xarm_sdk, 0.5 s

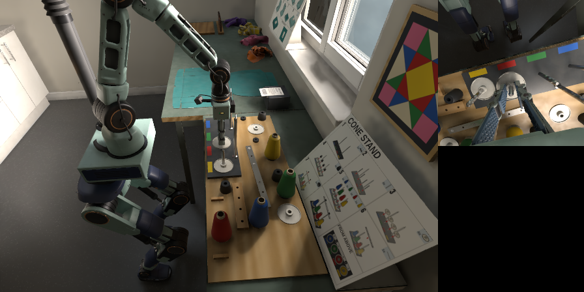R 385 48 90, -1 0 -100, 0 100 0, 23. Base. Camera 352 -696 727, 2 74 -67, 100 -6 -3
arm.set_servo_cartesian([385.5, 48.4, 90.0, -179.7, -0.6, 179.9])
arm.set_gripper_position(139)
base.move(0.0, 0.0, 0.0)

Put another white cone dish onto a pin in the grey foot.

arm.set_servo_cartesian([386.0, 47.5, 53.4, -179.8, -0.6, 179.9])
arm.set_gripper_position(80)
base.move(0.0, 0.1, 0.0)
